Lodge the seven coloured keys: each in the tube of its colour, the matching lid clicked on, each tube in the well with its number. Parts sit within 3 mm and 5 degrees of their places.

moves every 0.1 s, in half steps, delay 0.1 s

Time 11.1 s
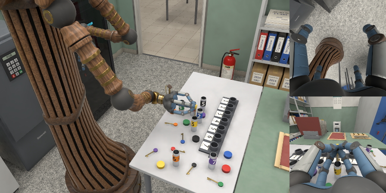C538 R548740522591500459471570435007t500487675i515499677m500514676r485499677e454679471 L369751694500600500538500593195t500610679i610500679m500390679r390500679e457678640

R496536501
R497538497
R495538495t500515490i474501482m500476483r526501481
R497534495t500513491i476501483m500478484r524501483
R497528495t500516489i472501480m500474481r528501480
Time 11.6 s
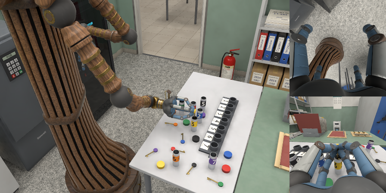C538 R547750523591499459472570435007t500487675i515499677m500514676r485499677e452682479 L369751694500600500538500593195t500610679i610500679m500390679r390500679e457678640

R495518497t500512492i478501485m500480486r523501485
R497508497
hold
hold
hold
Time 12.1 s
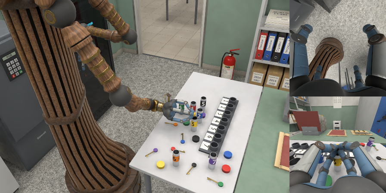C538 R547755522591499459472570435007t500487675i515499677m500514676r485499677e451683482 L369751694500600500538500593195t500610679i610500679m500390679r390500679e457678640

Rt500510494i480501487m500482488r520501487
Rt500503498i491501494m500492495r509501494
Rt500494502i503501500m500505501r497501500
Rt500491503i508501502m500509503r492501502
Rt500490504i509501503m500511504r491501503
